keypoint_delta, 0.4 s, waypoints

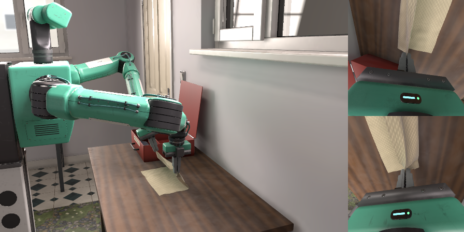R 2 528 1232, -3 100 3, 93 1 36, 3. L -99 507 1447, 30 95 6, -90 31 -32, 2. Base. Camera 618, 0 23 97, 100 2 0

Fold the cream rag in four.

R467528484505501501497500498 L442548472542483520531480516 B500500501
